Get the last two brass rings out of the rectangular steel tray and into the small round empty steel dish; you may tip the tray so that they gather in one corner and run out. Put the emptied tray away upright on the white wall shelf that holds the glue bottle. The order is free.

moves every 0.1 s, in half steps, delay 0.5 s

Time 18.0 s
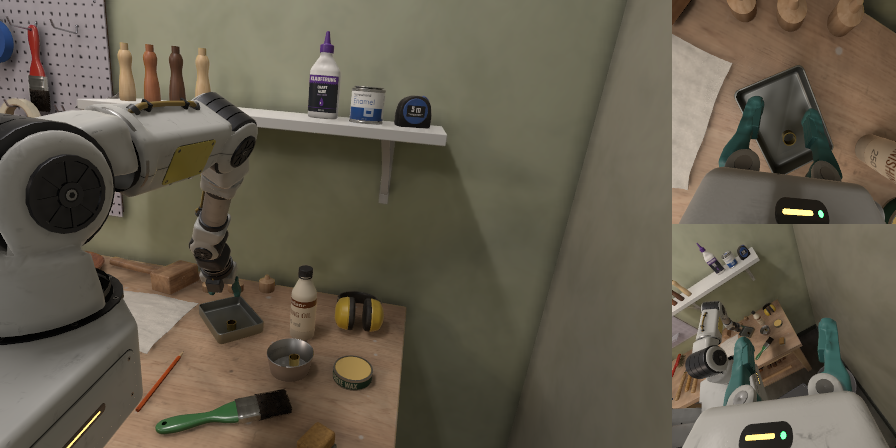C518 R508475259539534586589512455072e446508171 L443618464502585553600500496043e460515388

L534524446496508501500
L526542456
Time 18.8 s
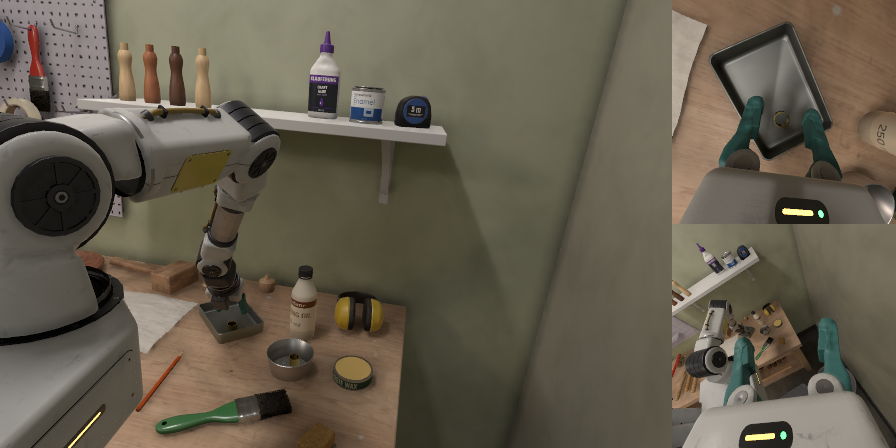C518 R508475259539534586588512455072e446508171 L449626454504586551600500492043e468520385

hold
hold
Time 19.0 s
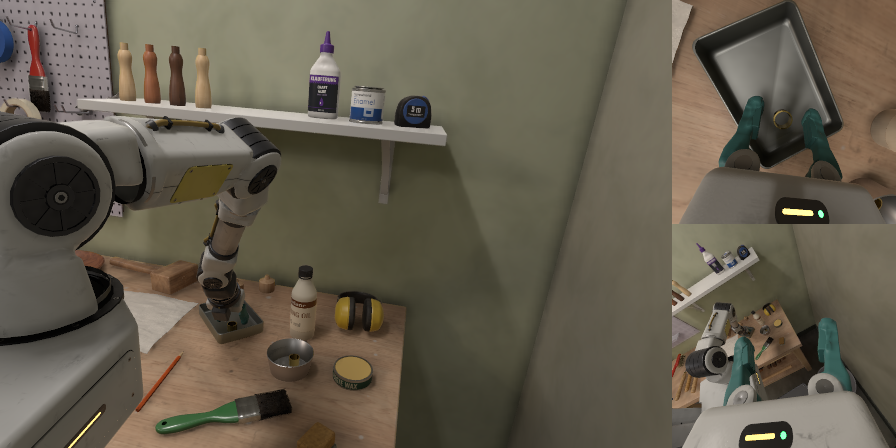C518 R508475259539534585589512455072e446508171 L449632454504586551600500492043e468525385

hold
L498488499500492500500
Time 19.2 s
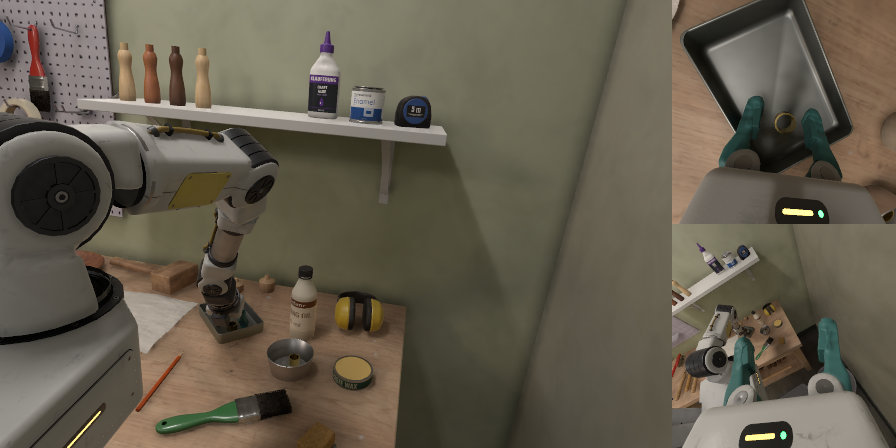C518 R508475259539534585589512455072e446508171 L449633454504586551600500492043e468526385

L498478499500482500500
L499468497500472500500
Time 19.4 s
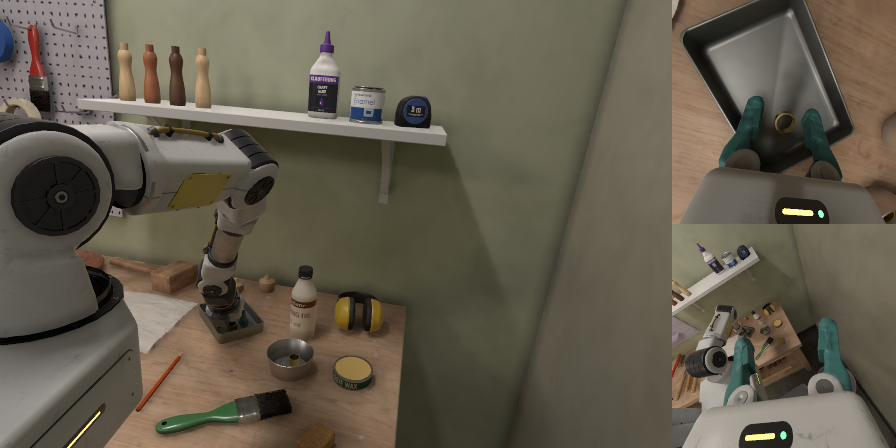C518 R508475259539534586589512455072e446508171 L449633454504586551600500492043e468526385

L498464495500468500500
L498464493500468500500
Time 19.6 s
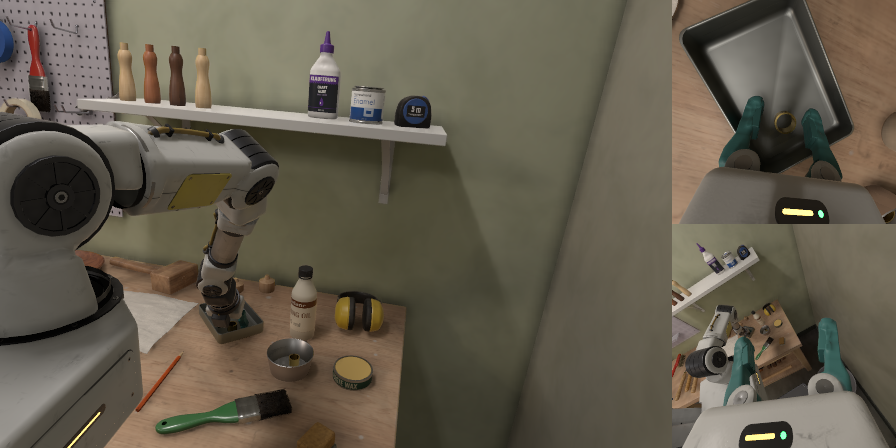C518 R508475259539534586589512455072e446508171 L449633454504586551600500492043e468526385

L501474490500472500500
L503500491500480500500
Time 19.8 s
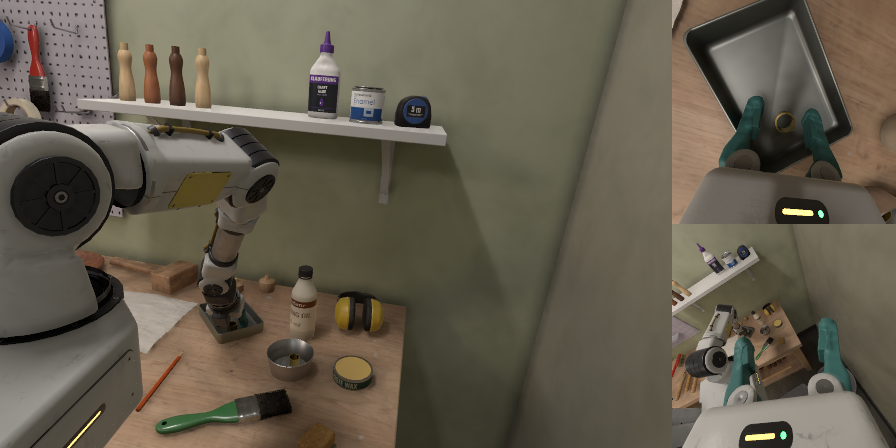C518 R508475259539534586589512455072e446508171 L449631454502586551600500497043e469524385

L503526491
L502538494
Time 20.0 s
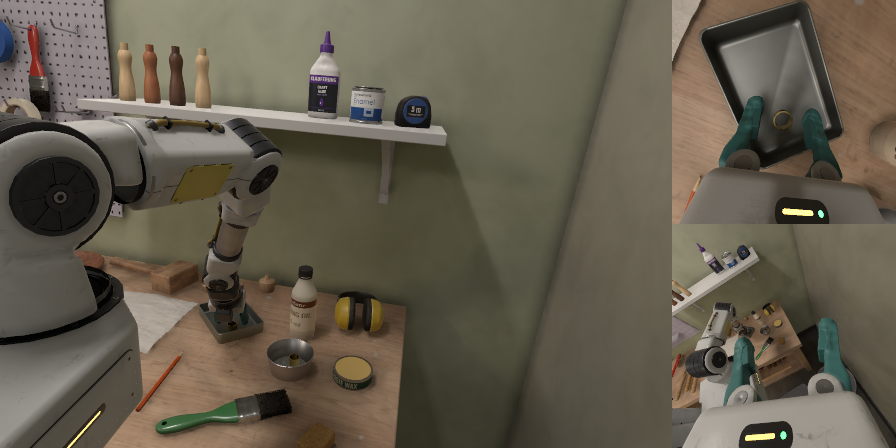C518 R508475259539534586589512455072e446508171 L449627454495586551599500511043e469521384

L499536497
L498524499
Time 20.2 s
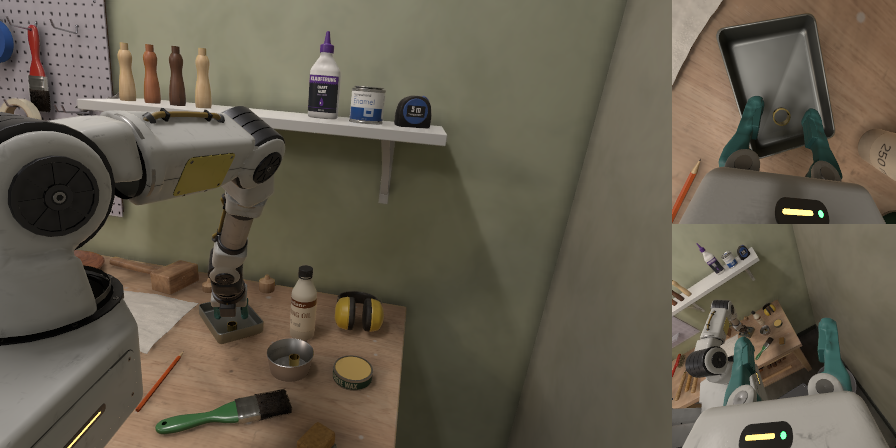C518 R508475259539534586589512455072e446508171 L449625453491586551598500518043e470517384

L499510497
L499502497500500500500
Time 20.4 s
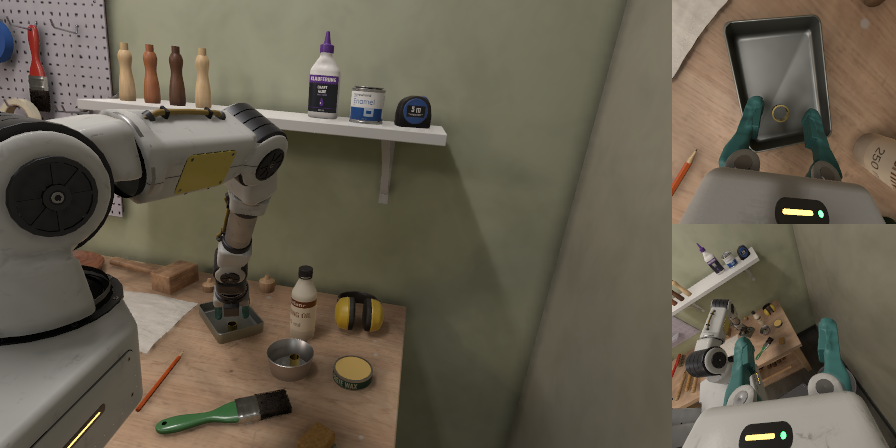C518 R508475259539534586589512455072e446508171 L450627452489586550597500522043e471519383

hold
hold
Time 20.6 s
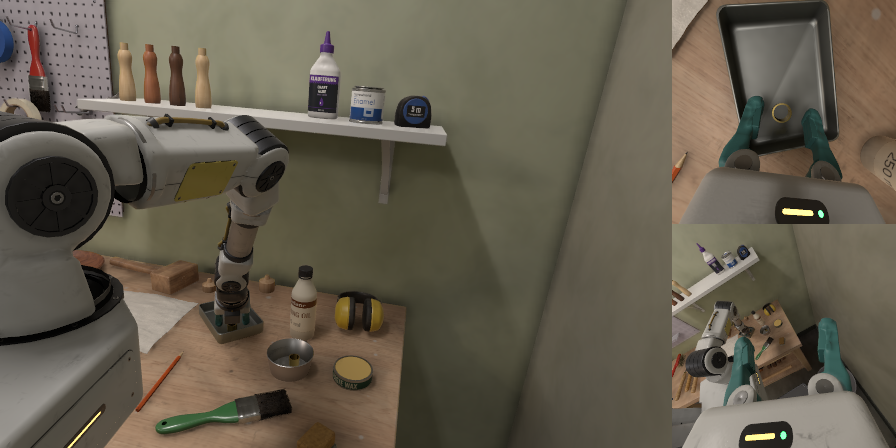C518 R508475259539534586589512455072e446508171 L450632452489586550598500522043e471523383

hold
L498498499500500500467
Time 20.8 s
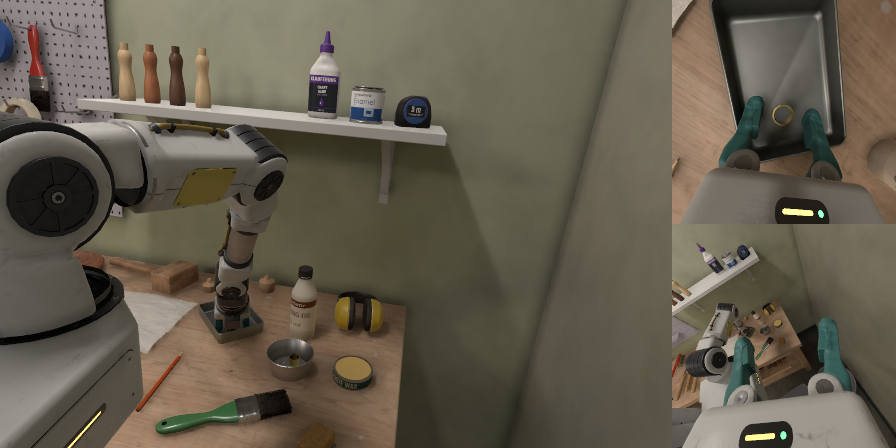C518 R508475259539534585589512455072e446508171 L450633452489586550598500522043e471525383

hold
hold
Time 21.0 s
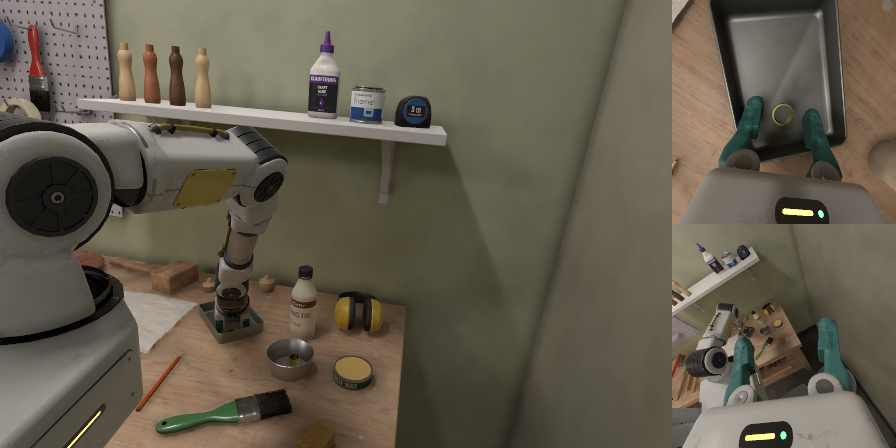C518 R508475259539534586589512455072e446508171 L450633452489586550598500522043e471525383

hold
hold
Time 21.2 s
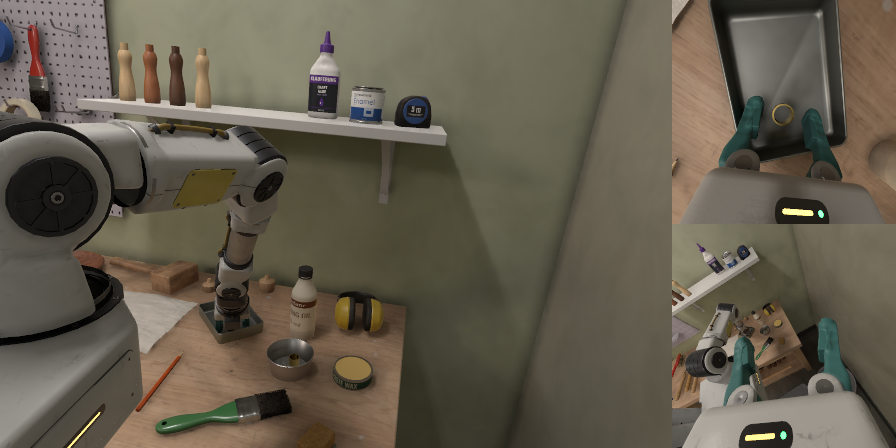C518 R508475259539534586589512455072e446508171 L450633452489586550598500522043e471525383

hold
hold
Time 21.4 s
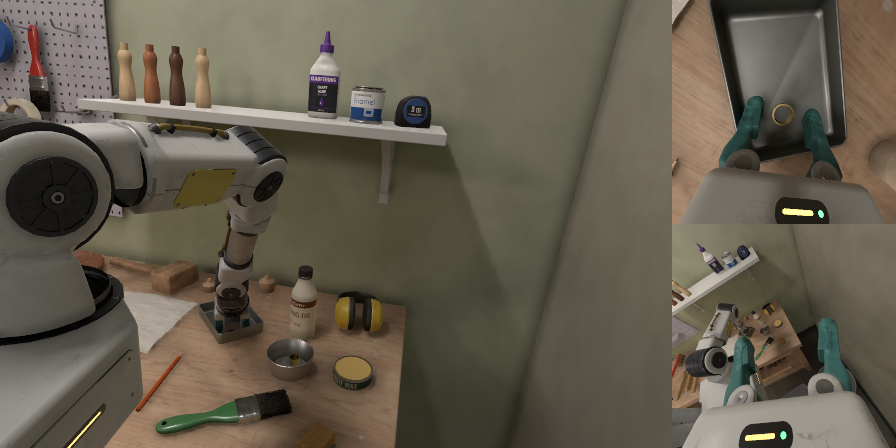C518 R508475259539534586589512455072e446508171 L450633452489586550598500522043e471525383

hold
L499486497500504500500
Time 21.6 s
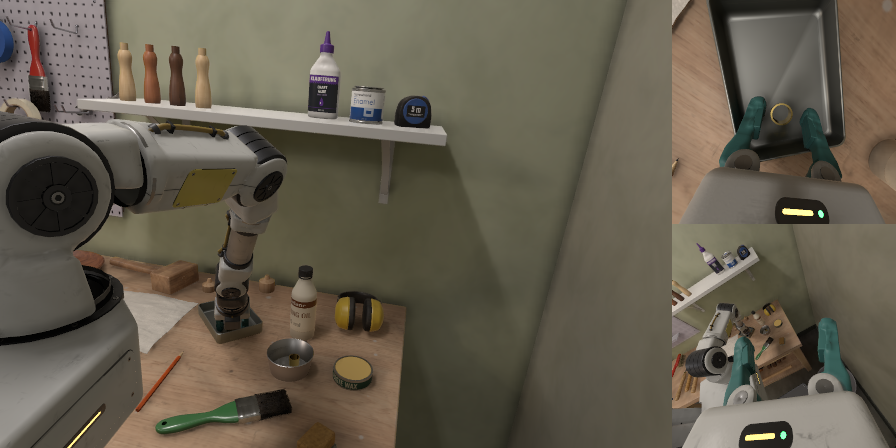C518 R508475259539534586589512455072e446508171 L450633452489586550598500522022e471525383

L501472498498508499500
L501448496496516501500
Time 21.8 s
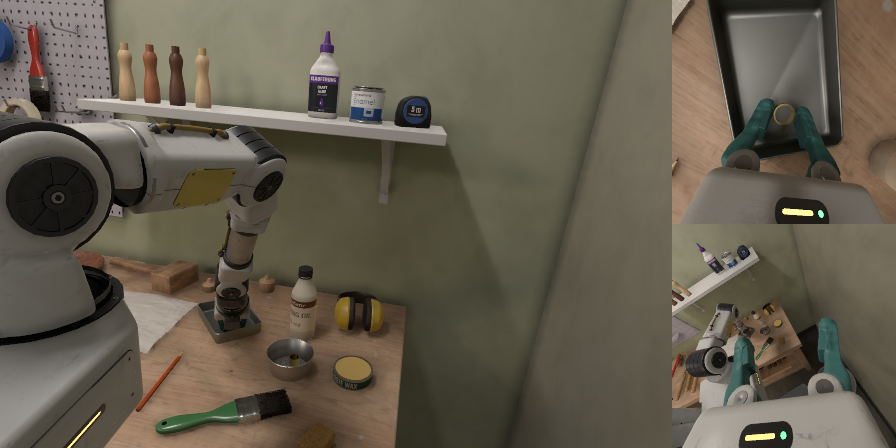C518 R508475259539534586589512455072e446508171 L450633452489586550598500522021e471525383

L508430490494524500500e481420506
L527424471494530500500e494410494
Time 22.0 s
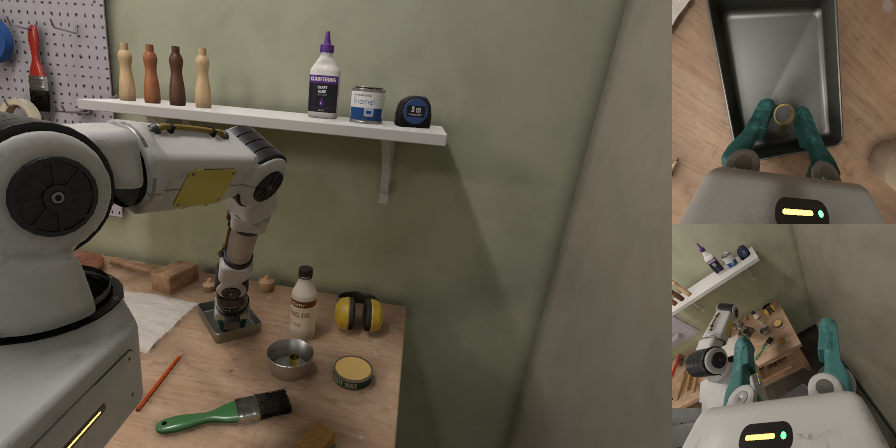C518 R508475259539534586589512455072e446508171 L450633452489586550598500522021e471525383

L546428453491534501500e512414479
L565450434491536501500e533434465
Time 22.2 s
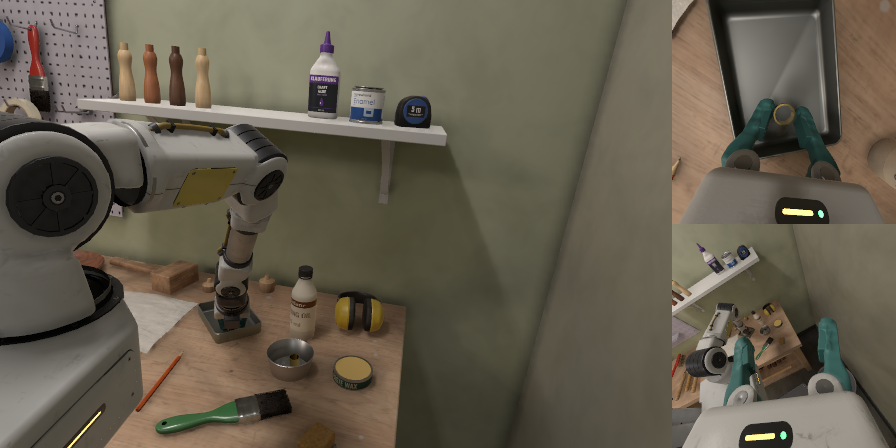C518 R508475259539534586589512455072e446508171 L450631452490586550598500520021e471522383

L576476423491536501500
L581494418491536501500
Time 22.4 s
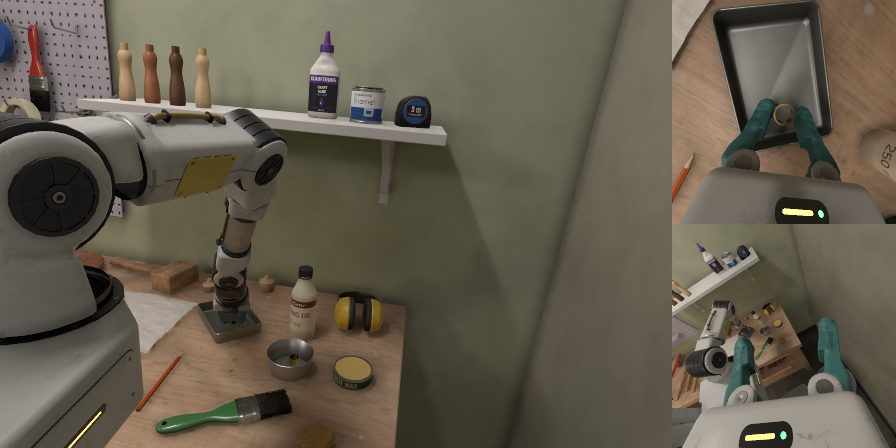C518 R508475259539534586589512455072e446508171 L451624452493587549599501512021e470515384

L581500418489536500500
L581504418489536500500
